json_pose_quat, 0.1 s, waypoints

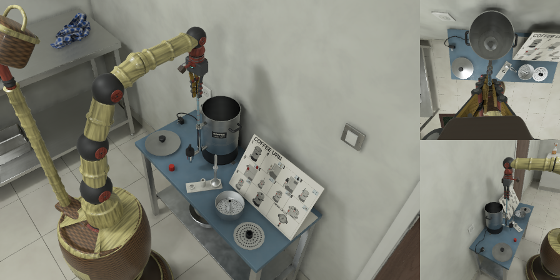R 589 -108 481, 0 0 -100, -19 -98 1, 8. Base. Camera -473 -905 1557, 57 39 -72, 57 -82 0
{"arm": {"position": [0.589, -0.108, 0.481], "rotation": [0.002, 0.995, -0.095, -0.002], "gripper": 0.008}, "base": [0.000, 0.000, 0.000]}

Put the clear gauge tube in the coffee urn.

{"arm": {"position": [0.588, -0.108, 0.473], "rotation": [0.002, 0.995, -0.099, -0.001], "gripper": 0.000}}
